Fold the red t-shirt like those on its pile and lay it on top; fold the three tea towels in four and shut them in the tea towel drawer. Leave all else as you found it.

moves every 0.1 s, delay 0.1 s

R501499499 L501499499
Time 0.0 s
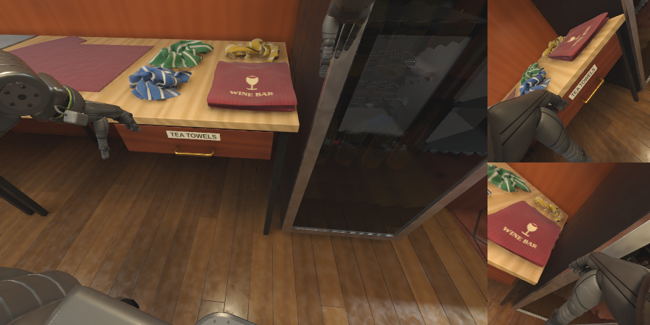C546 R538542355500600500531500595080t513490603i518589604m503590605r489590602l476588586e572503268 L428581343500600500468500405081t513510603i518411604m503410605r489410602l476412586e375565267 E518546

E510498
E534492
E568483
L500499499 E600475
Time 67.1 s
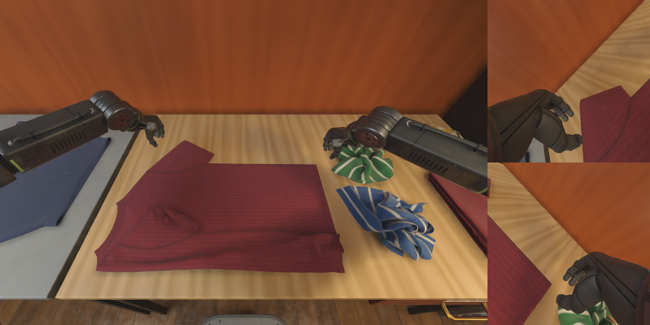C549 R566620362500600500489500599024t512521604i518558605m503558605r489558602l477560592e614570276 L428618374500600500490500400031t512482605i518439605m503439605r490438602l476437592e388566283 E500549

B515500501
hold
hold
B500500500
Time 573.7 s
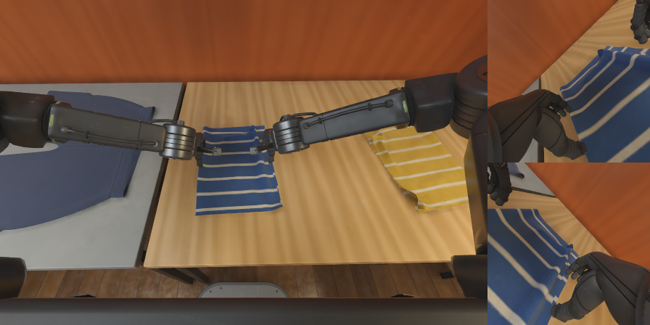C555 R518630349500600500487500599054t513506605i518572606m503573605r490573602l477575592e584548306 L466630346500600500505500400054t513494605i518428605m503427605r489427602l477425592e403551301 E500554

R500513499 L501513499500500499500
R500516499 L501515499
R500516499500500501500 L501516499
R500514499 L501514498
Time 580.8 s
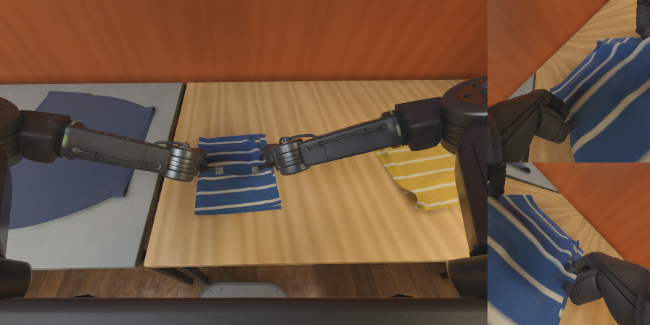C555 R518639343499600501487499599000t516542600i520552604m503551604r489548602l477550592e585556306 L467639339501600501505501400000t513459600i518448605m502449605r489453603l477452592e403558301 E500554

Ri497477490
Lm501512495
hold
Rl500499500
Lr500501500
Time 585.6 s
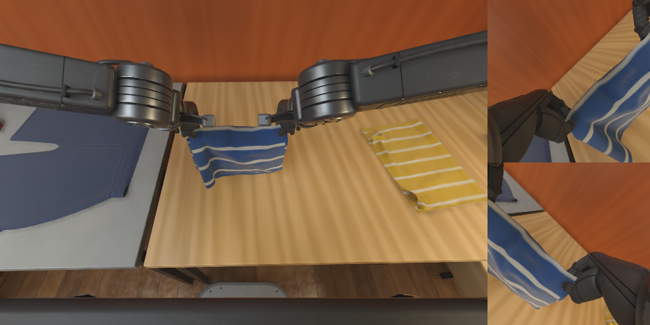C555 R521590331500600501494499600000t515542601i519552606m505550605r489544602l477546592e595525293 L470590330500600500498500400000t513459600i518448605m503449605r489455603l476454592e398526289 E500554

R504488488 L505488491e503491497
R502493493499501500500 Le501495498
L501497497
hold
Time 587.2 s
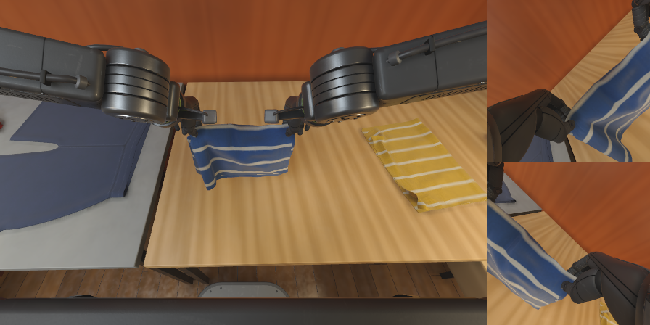C555 R523586327500600500496500600000t515542601i519552606m505550605r489544602l477546592e596520288 L472585327500600500496500400000t513459600i518448605m503449605r489455603l476454592e399521288 E500554

hold
hold
hold
hold
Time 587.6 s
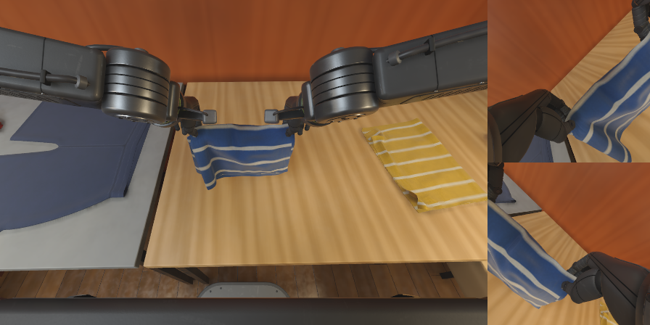C555 R523586327500600500496500600000t515542601i519552606m505550605r489544602l477546592e596520288 L472585327500600500496500400000t513459600i518448605m503449605r489455603l476454592e399521288 E500554

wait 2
B500498499
B499489494
B496475485
B494461476
B492454472
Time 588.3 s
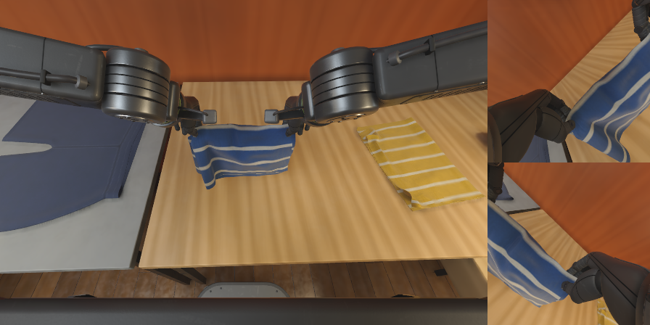C555 R524585327501600500497500600000t515542601i519552606m505551605r489544602l477546592e599520288 L473586327501600500495500400000t513459600i518448605m503449605r489455603l476454592e402521287 E500554

B493455473
B495465479
B497481488
B499495495
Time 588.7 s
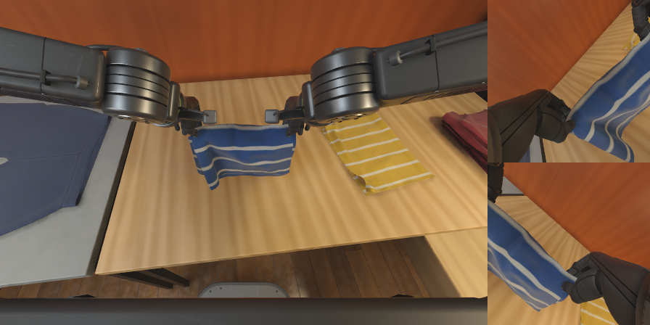C555 R522586327499600500496500600000t515542601i519552606m505551605r489544602l477546592e593520289 L471585327499600500496500400000t513459600i518448605m503449605r489455603l476454592e396521288 E500554

B501501493
B502501486
B503500477
B504498470
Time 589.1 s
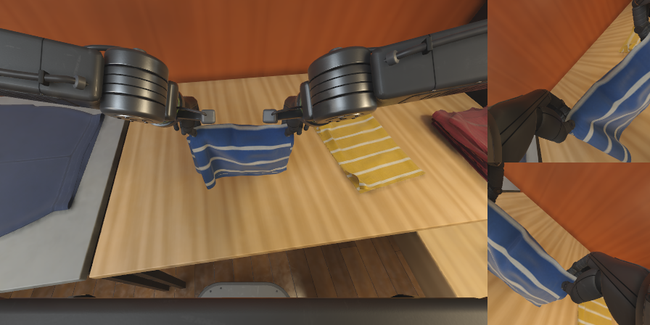C555 R524585327501600500496500600000t515542601i519552606m505551605r489544602l477546592e597520289 L472586327501600500496500400000t513459600i518448605m503449605r489455603l476454592e401521288 E500554

Lm501512494 B505497463
B506497456
B507497450
B507497444
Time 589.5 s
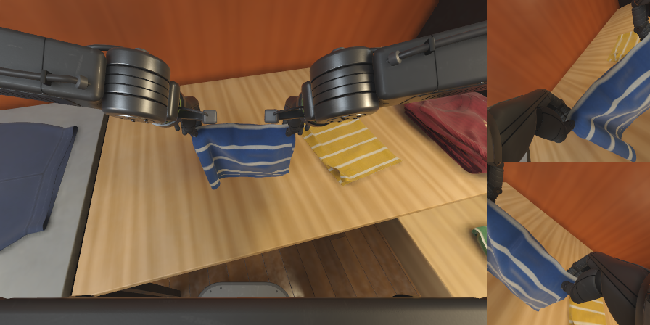C555 R523586327500600500496500600000t515542601i519552606m505551605r489544602l477546592e596520288 L472585327500600500495500400000t513459600i518448606m503450605r489455603l476454592e399521288 E500554

B507497439
B508496434
R501499498 B509496430
B510496426
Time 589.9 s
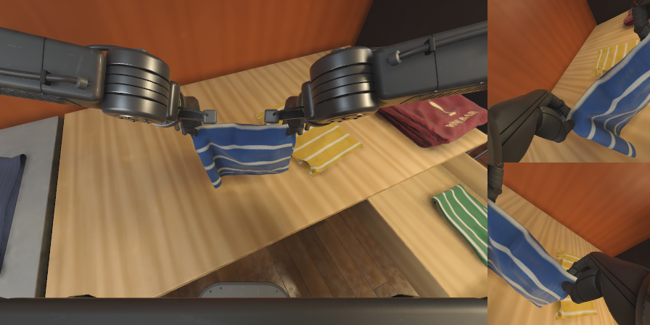C555 R523586327500600500496500600000t515542601i519552606m505551605r489544602l477546592e596520288 L472585327500600500495500400000t513458600i518448606m503450605r489455603l476454592e399521288 E500554

B510495422
B510495420
B510495418
Rm499487494 B511495417
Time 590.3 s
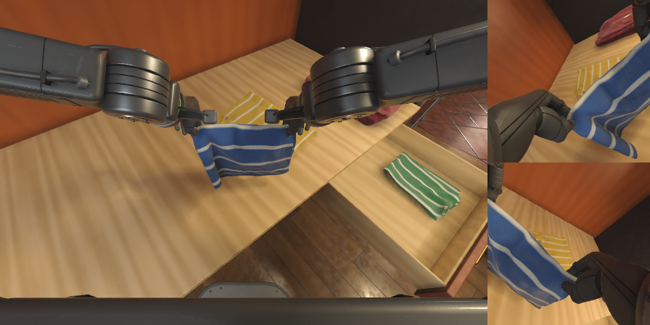C555 R523586327500600500496500600000t515542601i519552606m505550605r489544602l477546592e596520288 L472586327500600500496500400000t513458600i518448606m503450605r489455603l476454592e399521287 E500554

B511495417
Rl500499500 B510495417
Rt504530478i497473487r500499500 B510495418
B510495419
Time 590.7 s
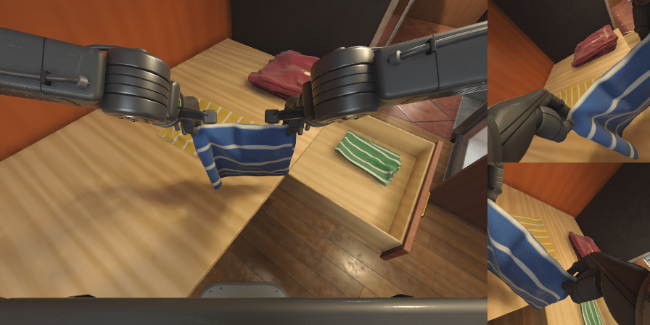C555 R523586327500600500496500600000t515542601i519552606m502548605r489544602l476546592e596520288 L472586327500600500496500400000t513458600i518447606m503450604r489455603l476454592e399521287 E500554

Lt505472480 B510495422
B510496425
B509496428
Li498527487r500501500 B508496432
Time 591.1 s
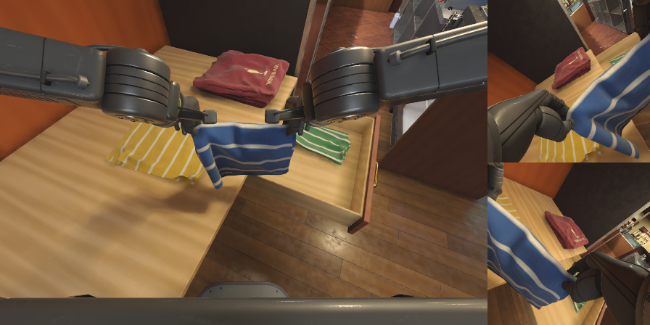C555 R523586327500600500496500600000t515542601i519553606m502548605r489543602l477545592e596520288 L472585327500600500496500400000t514457600i518447606m503450604r489455603l476454592e399521287 E500554

B508496438
Lm501512495 B508497443
Rm502489495 B507497448
B506497454
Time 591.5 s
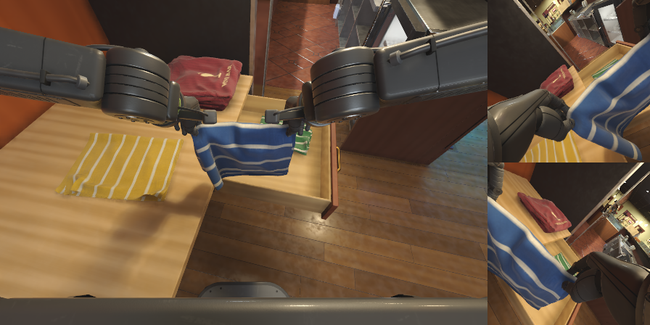C555 R523585327500600500496500600000t515542601i519553606m502548605r489543602l477545592e596520288 L472585327500600500496500400000t514457600i519447606m503450604r489456603l476454592e399521288 E500554

Rm502489494 B505498461
B504499468
B503499475
B502499483
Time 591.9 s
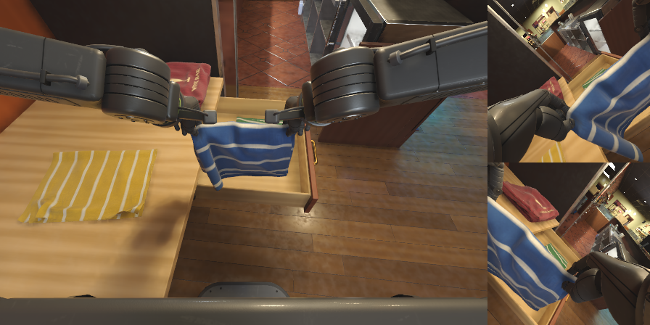C555 R523586327500600500496500600000t515542601i519553606m503548605r489543602l477545592e596520288 L472585327500600500496500400000t514457600i519447606m503450605r489456603l476454592e399521287 E500554

B501499491
hold
hold
hold
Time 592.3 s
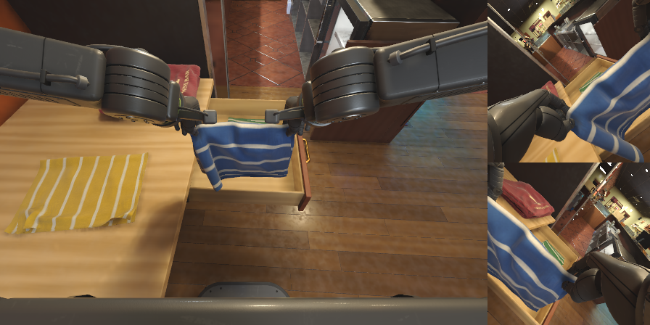C555 R523586327500600500496500600000t515542601i519553606m503548605r489543602l477545592e596520288 L472585327500600500496500400000t514457600i519447606m503450605r489456603l476454592e399521287 E500554

hold
hold
hold
hold
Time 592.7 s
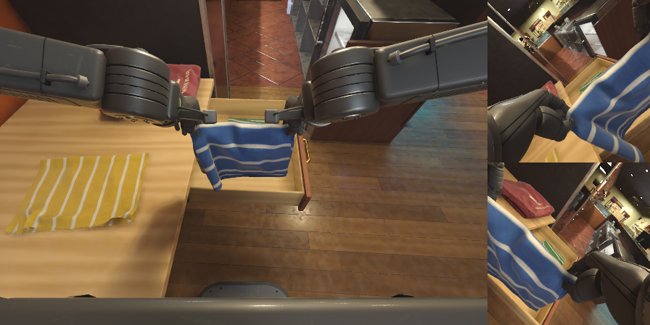C555 R523586327500600500496500600000t515542601i519553606m503548605r489543602l477545592e596520288 L472585327500600500496500400000t514457600i519447606m503450605r489456603l476454592e399521288 E500554

R501501498 L500501498
R501502497499500500500 L501502497499500500500
R503505495498501500500 L502506496498501500500
R504509492497501500500 L503509494497501500500
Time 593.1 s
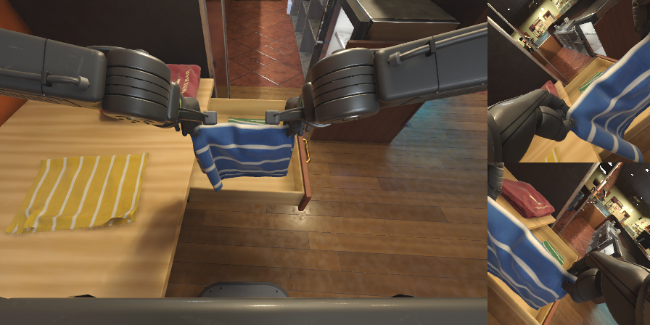C555 R524586326500600499496501600000t515542601i519553606m503548605r489543602l477545592e596520288 L472586327500600500495500400000t514457600i519447606m503450605r489456603l476454592e399521288 E500554

R506514490496501500500 L503514493496501500500
R506518488495501500500 L504518491495501501500
R507521487494502500500 L504523490494501501500
R507524486493502500500 L504525489493502501500
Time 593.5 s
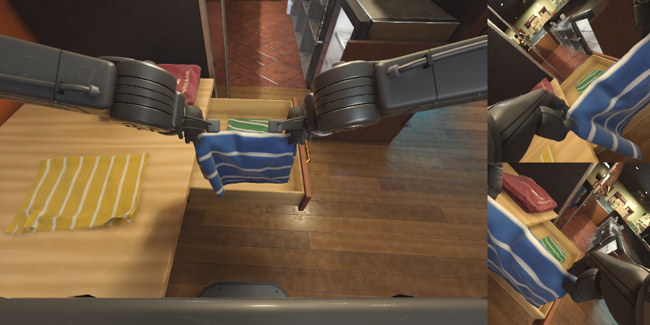C555 R525591323500600495498505600000t515542601i519553606m503548605r489543602l477545592e597522289 L473591325500600495494495400000t514457600i519447606m503450605r489456603l476454592e400523289 E500554

R506526486493502500500 L503527489492502500500
R505528486493502500500e500511507 L503528489493502500500e506511510
R503529487493501500500 L502529489493502500500
R502530488494501499500 L501530489494501500500
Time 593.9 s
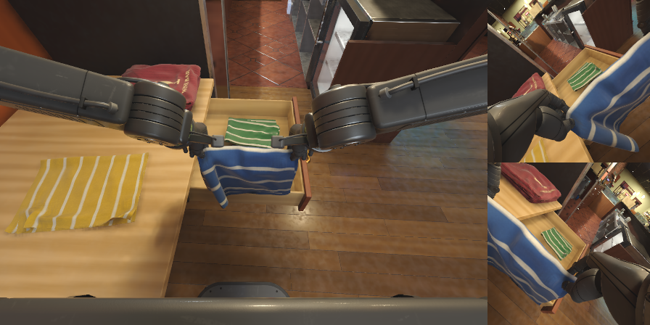C555 R527599319500599487500513599000t515543601i519553606m503548605r489543602l477545592e598526290 L474600321499599487492487401000t514457600i519447606m503450605r489456603l476454592e402526293 E500554

R501532488 L500532490
R500533489497501500500 L500533490497500500500
R500534489 L500534490
R500535490e494520512 L500535490e507520512
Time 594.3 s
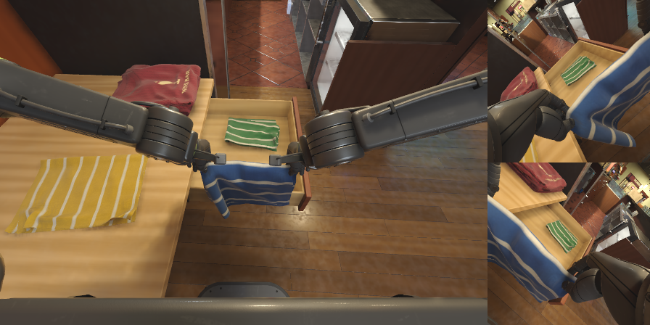C555 R527610316500598482501518598000t515543601i519553606m503547605r489543602l477545592e597531293 L474610318499598482492482402000t514457600i519447606m503450605r489456603l476454592e403531296 E500554

R500536490499500500500 L500535491499500500500
R500535491 L500534491
R500531492499500500500 L499531492499500500500
R499526494499500500500 L499526494499500500500
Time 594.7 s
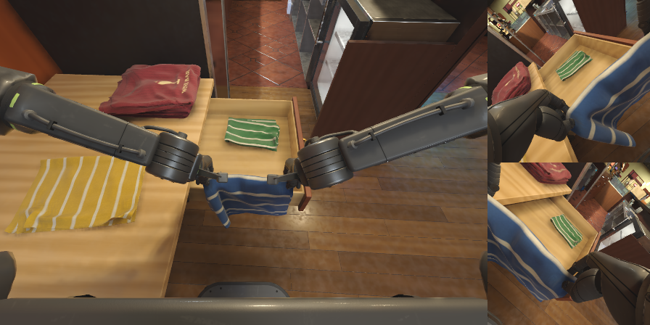C555 R527621313500598481501519598000t515543601i519553606m503547605r489543602l477545592e595537297 L474621315499598481492481402000t514457600i519447606m503450605r489456603l476454592e405538300 E500554

R500520495 L500519495
R500514497 L500513496
R500507498
hold
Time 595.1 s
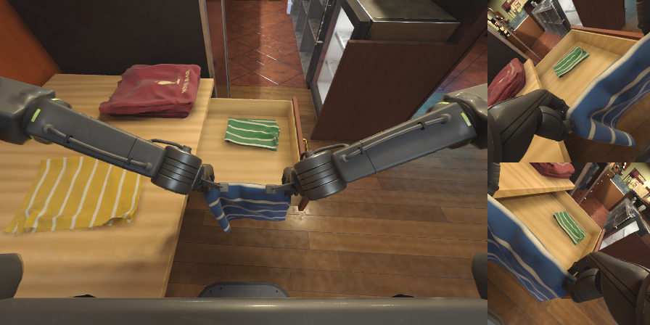C555 R527627312500598480501520598000t515543601i519553606m503547605r489543602l477545592e594543300 L474627314498598480492480402000t514457600i519447606m503450605r489456603l476454592e406543302 E500554

hold
hold
R500500500 L500500500500501501500
R500501500 L500501501500502502500
R500503502 L501503502501504504500
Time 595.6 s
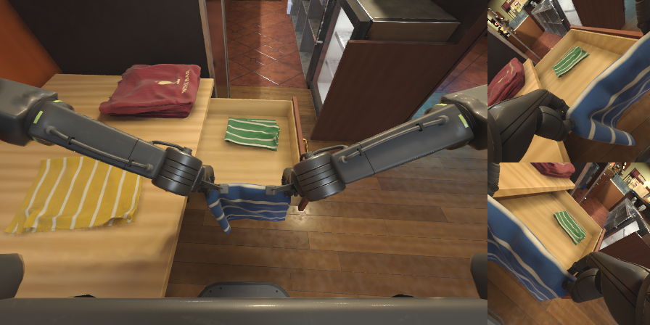C555 R527628312500598480501520598000t515543601i519553606m503547605r489543602l477545592e594543300 L474628314498598480491480402000t514457600i519447606m503450605r489456603l476454592e406544302 E500554

R500505503 L501505503501505505500
R500507505 L501507505502507507500
R500508506 L501508506502508508500e518495509
R500508507 L501508506502509509500e519496509
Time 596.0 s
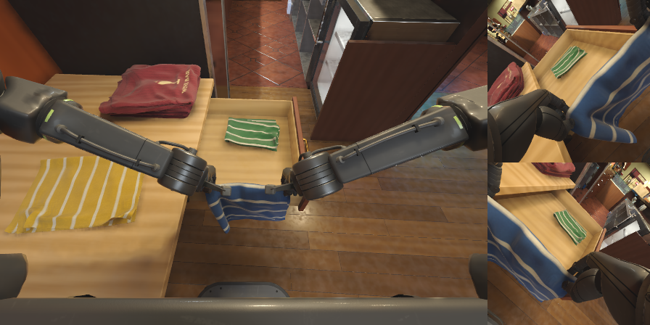C555 R527630313500598480501520598000t515543601i519553606m503547605r489543602l477545592e593544300 L474630316491598482487481403000t514457600i519447606m503450605r489456603l476454592e409544304 E500554

R501508507 L502508506502509510500
R501508507e498503502 L502508506502510510500
R501509506e498504502 L501509506502510510500l500501500
R500509507e499506502 L501509507502509509500
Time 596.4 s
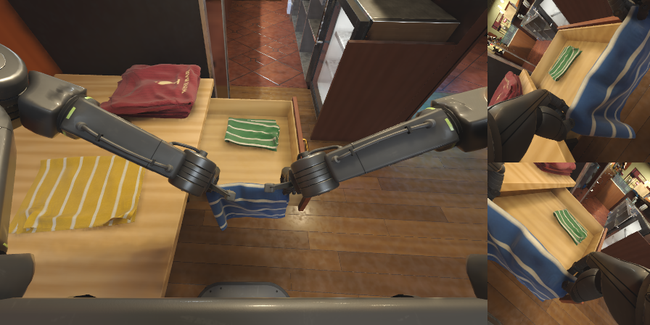C555 R527633315500598480501520598000t515543601i519553606m503547605r489543602l477545592e593546301 L474633318479597485479481404000t514457600i519447606m503450605r489456603l476454592e415543307 E500554

R500509507e501510501 L501509506502509509500
R500507507e502512500 L501508506502509509500
R501507505e504512499 L501507505502508508500
R501505503e503510499 L501505504502506506500
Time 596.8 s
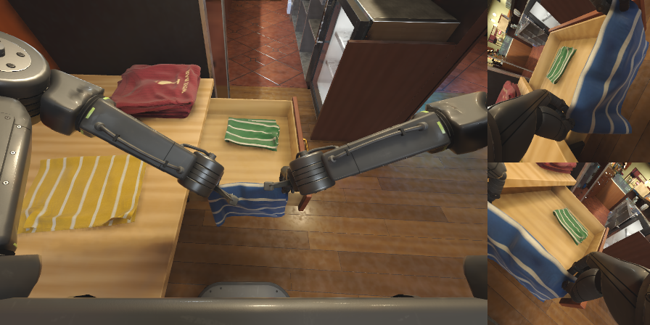C555 R528635318500598480501520598000t515543601i519553606m503547605r489543602l477545592e593548301 L474635320468594490471480406000t514457600i519447606m503450605r489456603l476455592e421543309 E500554

R500503502 L501503502501504504500
L500502501
hold
R500500500
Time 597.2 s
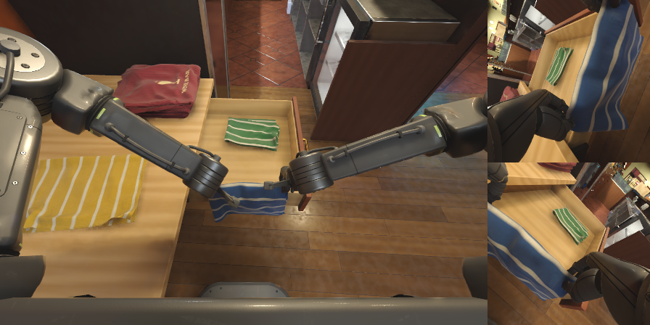C555 R528637319500598480501520598000t515543601i519553606m503547605r489543602l477545592e593551301 L474637321463593492468480407000t514457600i519447606m503450605r489456603l476455592e424543310 E500554

hold
hold
hold
hold
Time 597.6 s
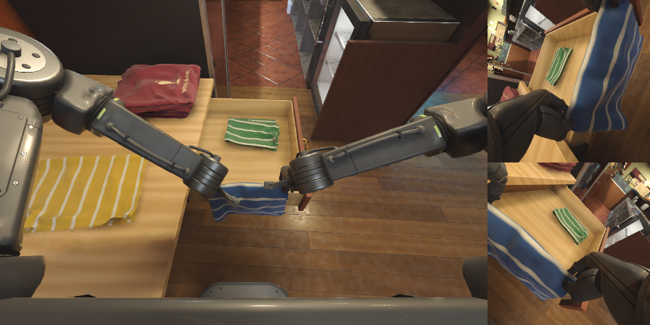C555 R528637319500598480501520598000t515543601i519553606m503547605r489543602l477545592e593551301 L474637322463593492468480407000t514457600i519447606m503450605r489456603l476455592e424543310 E500554

hold
hold
hold
hold
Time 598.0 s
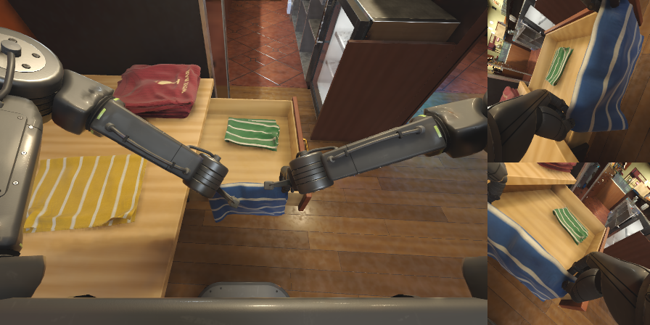C555 R528637319500598480501520598000t515543601i519553606m503547605r489543602l477545592e593551301 L474637322463593492468480407000t514457600i519447606m503450605r489456603l476455592e424543310 E500554

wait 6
R499500500 L500500500
R499501501 L500501501
R500503503 L500503503
R500505505 L500505505
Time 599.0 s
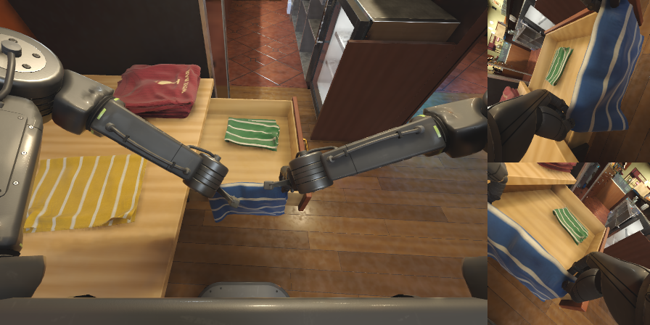C555 R528637319500598480501520598000t515543601i519553606m503547605r489543602l477545592e593551301 L474637322463593492468480407000t514457600i519447606m503450605r489456603l476455592e424544310 E500554

R500508508 L500508508499500499500
R500510511499499500500e499511501 L501510511
R500512515e502515499 L501511514499500499500e497512501
R501512518499500500500 L501512517499500498500e493518500
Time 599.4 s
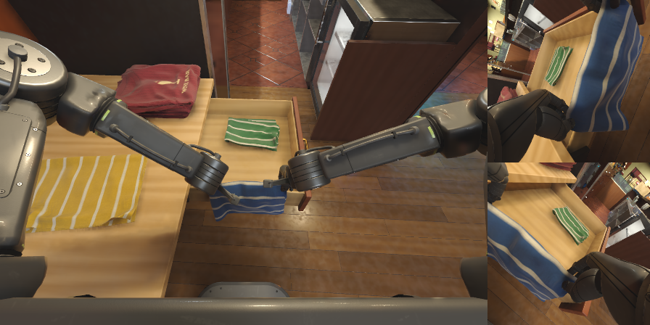C555 R528639322500598480501520598000t515543601i519553606m503547605r489543602l477545592e593553301 L474639324464593492468479408000t514457600i519447606m503450605r489456603l476455592e424545310 E500554

R501512521499500501500 L501512520498500498500e487525498
R501510523498500501500 L501510523498500498500e489524498
R501509525 L501509525498500498500e494519499
R501507527498500500500 L501508527498500498500e498513500
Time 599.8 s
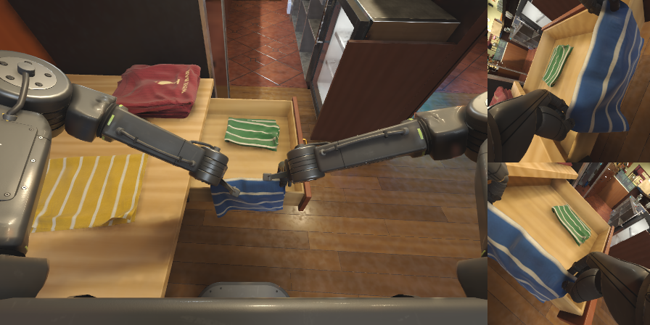C555 R528643328500598478500522598000t515543601i519553606m503547605r489543602l477545592e592556302 L475643330465593490468478408000t514457600i519447606m503450605r489456603l476455592e422552310 E500554

R501507527 L501507527498499498500
R501507528498500500500 L501507528498499498500
R501508528 L501508528498499498500
R501509528499500500500 L500509528498499497500
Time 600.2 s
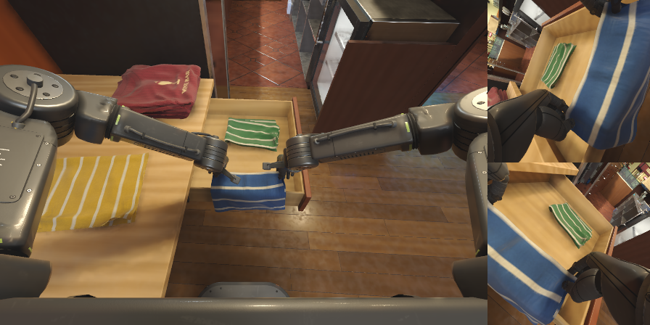C555 R528646337500597475500525597000t515543601i519553606m503547605r489543602l477545592e590557303 L476646339467593487468475409000t514457600i519448606m503450605r489456603l476455592e422556310 E500554

R501511528 L500511528498498497500
R501512528 L501512528498498497500
R501514528499500500500 L501514528498498497500
R501515528 L501515528499498497500e514514503
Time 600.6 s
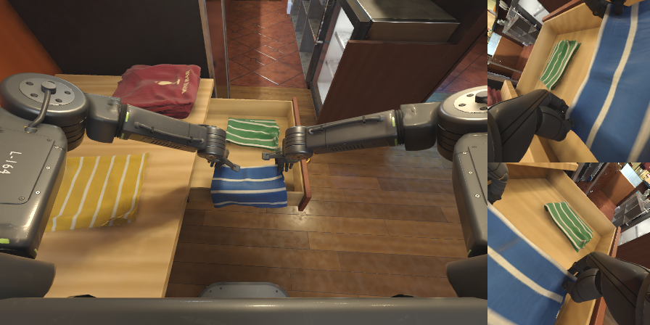C555 R529650346500597474500526597000t515543601i519553606m503547605r489543602l477545592e586560305 L476650348470594483469474409000t514457600i519448606m503450605r489456603l476455592e424559311 E500554

R501515528 L501516528499498496500e515516503
R501516527 L501516528499498496500e515517502
R501516527500501500500 L501516528499497496500e516519501
R501516527 L501515528499497496500
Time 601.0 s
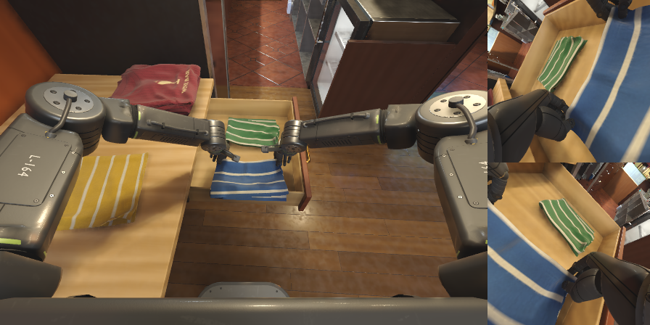C555 R529655355500596473500527596000t515543601i519553606m503547605r489543602l477545592e581564307 L476655357474594480470472409000t514457600i519448606m503450605r489456603l476455592e428563311 E500554

R501516527 L500516527499497496500
R501516526500500500500 L500516526498497496500
R501515525499500500500 L500515525499497496500e519530497
R500514522 L500514523499497497500e521531496
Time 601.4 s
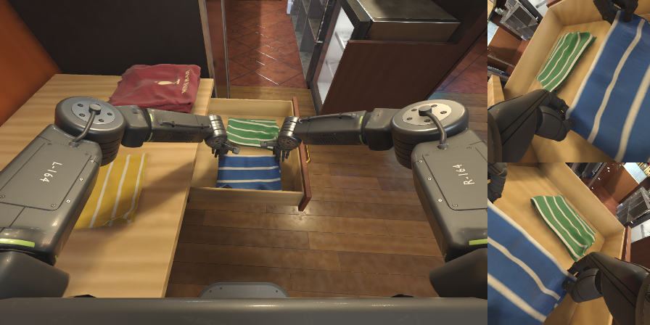C555 R530660364500596472500528596000t515543601i519553606m503547605r489543602l477545592e574569309 L477660366478595477472472408000t514457600i519448606m503450605r489456603l476455592e433570311 E500554

R500513520 L500513520499497497500
R500511517 L500512517
R501509513 L500509513499498498500
R501507510 L500507510
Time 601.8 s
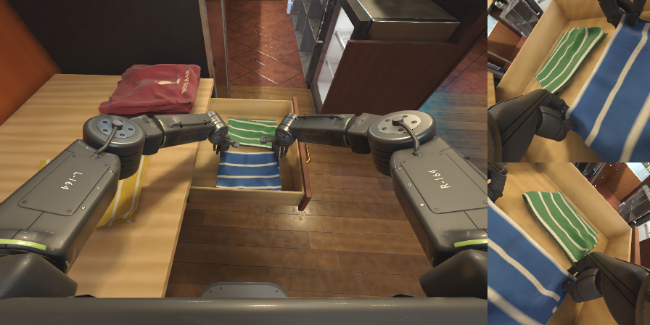C555 R530665371499596471500529596000t515543601i519553606m503547605r489543602l477545592e568575309 L477665373482595475473471408000t514457600i519448606m503450605r489456603l476455592e440579310 E500554

R500505507500500500500 L500505506500499499500
R500503504 L500503504500499499500
hold
hold
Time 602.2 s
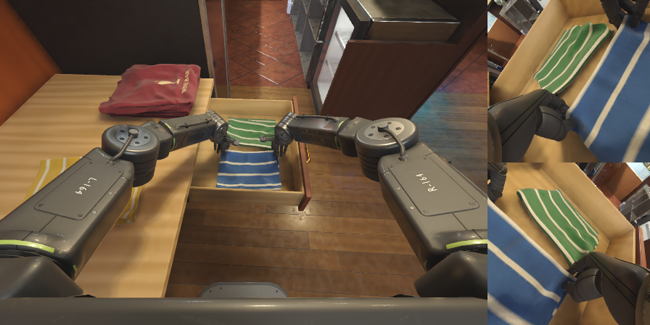C555 R530667374499596470500530596000t515543601i519553606m503547605r489543602l477545592e564579309 L477667377484595474474470408000t514457600i519448606m503450605r489456603l476455592e445583309 E500554

R500499499
R500499499
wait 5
R500498498 L500498497
hold
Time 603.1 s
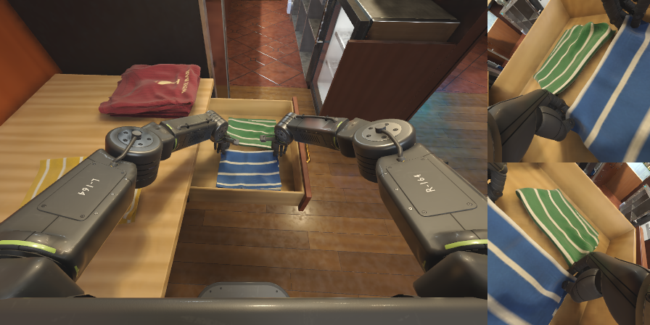C555 R530667375499596471500529596000t515543601i519553606m503547605r489543602l477545592e563579309 L477667377484595474474470408000t514457600i519448606m503450605r489456603l476455592e446583309 E500554

hold
hold
hold
R501502497501500500500 L498501497501498499500
R501504495502500499500 L498504495502497497500
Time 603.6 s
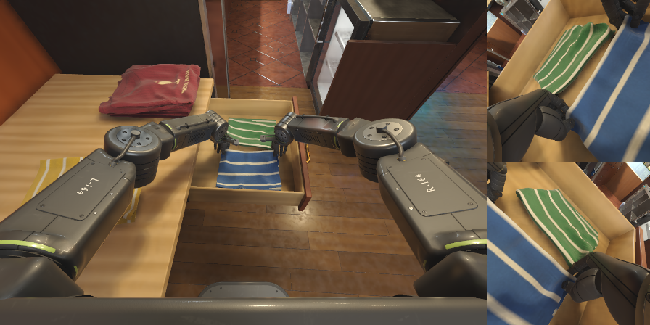C555 R530667374499596471500529596000t515543601i519553606m503547605r489543602l477545592e564579309 L477667377484595474474470408000t514457600i519448606m503450605r489456603l476455592e446583309 E500554

R501506493 L498505494
R500505494e498500500 L499505494
R500504495t502521487i498478491m501492496r500501500l500501500 L499503495t503481488i497522491m500509496r500499500l500498500
Rt499502499i498488496m501498499r500504500l500504500 Lt500499500i498511497m500504499r500496500l500496500
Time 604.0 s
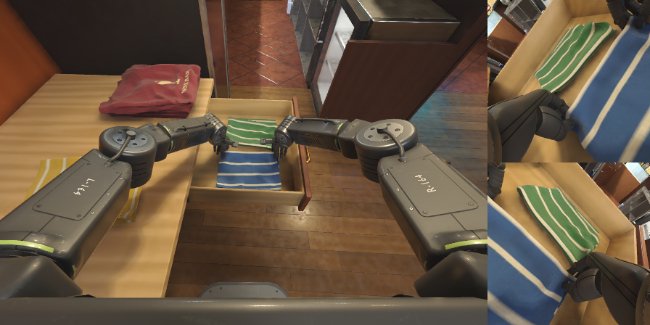C555 R530669373500596472500528596000t515543601i519553606m503547605r489543602l477545592e564579309 L477669376487596475476472407000t514457600i519448606m503450605r489456603l476455592e443583309 E500554

Rt498488504i500495499m501502501r500506500l499506500 Lt498512504i497504499m500501500r500494500l500494500
Rt498485504i502495499m501503501r500506500l500505500 Lt498515504i497503499m501500500
Rt497486503i501495498 Lt498515504i498503499
Rt499490501i501498499m500503500r500502500l501502500 Lt499510502i499499499m500498500r500498500l500497500
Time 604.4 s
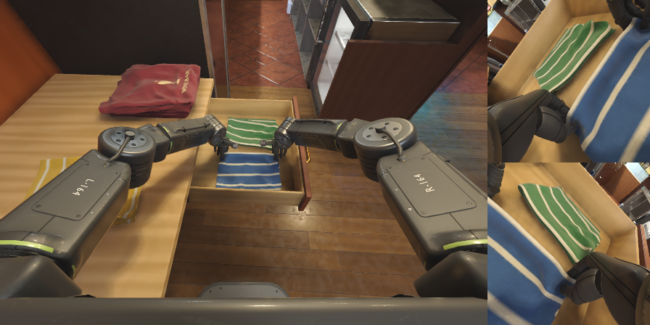C555 R530669373500596472500528596004t513534604i517551606m503549605r489549602l476550592e564579309 L477669375487596475476473407003t513466603i518450606m503451605r489451603l476449592e443583308 E500554

R500499498t500495500i501502499m500504500r500503500l500504500 Lt500504500i500497500m500497500r500497500l500496500
R500498497t500499500i500503500m500503500l500503500 L500499497l500497500
Rt500498500i500506501m500504500r500505500l500505500 L500499496t500502499i500495500m500495500r500495500l500496500
R500499497l500503500 Lt500502500i500497500m500497500r500497500
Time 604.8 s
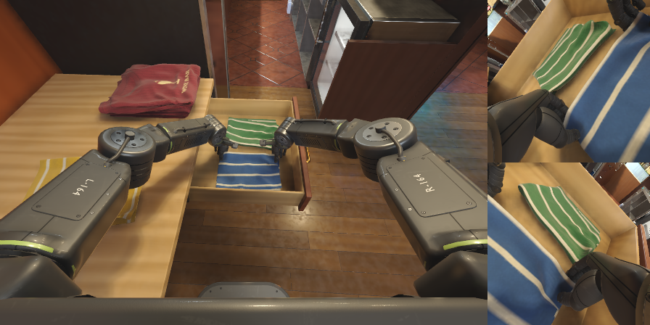C555 R530669373500596472500528596014t512525605i518551605m504553605r489552602l477554592e564579309 L477669375487596475476473407014t512474604i517448605m504448605r489448603l476446592e443583308 E500554

R500499497t500495500i500506500m500505500r500506500l500506500 L499499496t500505500i500494500m500494500r500494500l500494500
R500499496t500499500i500502500m500501500r500502500l500502500 Lt500503500i500497500m500497500r500497500l500497500
Rt500495500i500505500m500505500r500505500l500505500 L499499497t500505500i500495500m500495500r500495500l500495500
R500499496t500498500i500502500m500502500r500501500l500501500 L500499497t500503500i500498500m500498500r500498500l500498500
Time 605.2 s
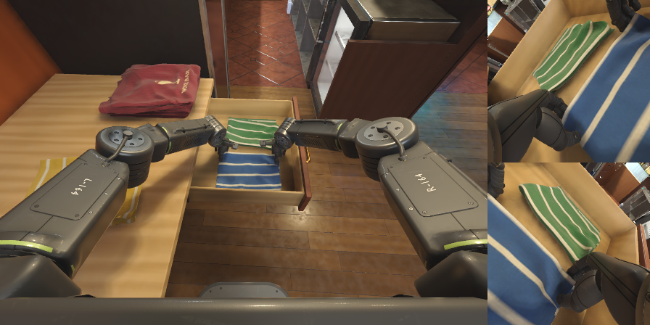C555 R530669372500596472500528596022t512522605i518557605m503557605r489558602l477559592e565578309 L477669375487596475476473407023t512478604i517443605m503443605r489442603l476440592e442583309 E500554

Rt500495500i500504500m500504500r500504500l500504500 L500499496t500504500i500496500m500496500r500497500l500497500
R500499497 Li500498500
R500499497m500502500
hold
